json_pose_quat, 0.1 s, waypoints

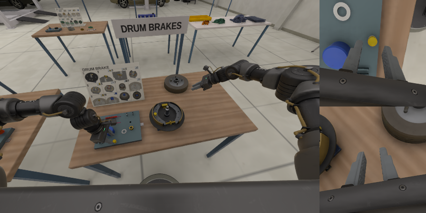R 711 -258 133, 28 64 -72, 91 -41 -1, 25. L 371 270 60, 0 -17 -99, -100 0 0, 35. Base. Head -1 51. Camera 126 -2 644, 63 -1 -78, -2 -100 0
{"right": {"position": [0.711, -0.258, 0.133], "rotation": [0.206, -0.779, -0.501, -0.315], "gripper": 0.025}, "left": {"position": [0.371, 0.270, 0.060], "rotation": [0.060, 0.705, -0.704, 0.061], "gripper": 0.035}, "base": [0.000, 0.000, 0.000], "head": [-0.020, 0.891]}

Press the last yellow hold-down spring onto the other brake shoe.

{"right": {"rotation": [0.204, -0.781, -0.499, -0.315]}, "left": {"position": [0.372, 0.269, 0.047]}, "head": [-0.033, 0.894]}
